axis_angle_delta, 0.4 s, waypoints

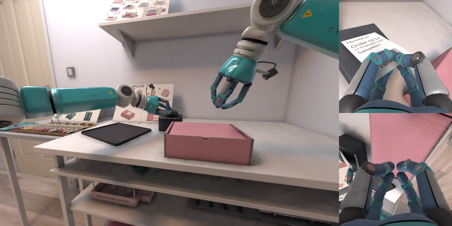R 525 -84 966, 36 28 -89, -82 54 -16, 10, tips 0 -11 123, 12 0 123, 0 12 123, -12 0 123. L 704 98 917, 59 -74 -32, -12 -48 87, 0, tips 0 4 121, 7 0 123, 0 -5 123, -8 0 119. Base. Head 9 10. Camera 170 14 994, 97 15 -17, 15 -99 0

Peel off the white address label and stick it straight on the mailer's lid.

right position: 0.0 0.0 0.0; thumb: 0.0 0.0 0.0; index: 0.1 0.0 0.0; middle: 0.0 0.0 0.0; ring: 0.0 0.0 0.0
left position: 0.6 0.0 4.7; rotation: -0.15 0.86 -0.49 0.1; thumb: 0.1 -1.5 -1.1; index: -2.9 0.0 -2.4; middle: 0.2 2.9 -2.4; ring: 1.6 0.0 -1.0
base: 0.0 0.0 0.0
